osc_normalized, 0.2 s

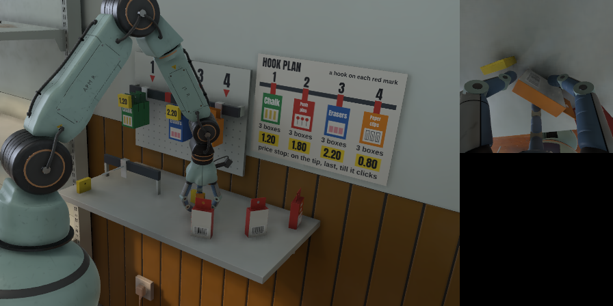R 411 -120 37, 14 11 -98, -78 -60 -18, 54, tips 0 -45 147, 26 15 146, -26 15 146. Base. Camera -575 -799 626, 81 48 -34, 53 -85 6

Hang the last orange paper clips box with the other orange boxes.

[0.000, 0.000, 0.000, 0.000, 0.000, 0.000, 0.37, 0.000, 0.000, 0.000, -0.041, -0.025, 0.010, 0.041, -0.022, 0.010, 0.000, 0.000, 0.000]
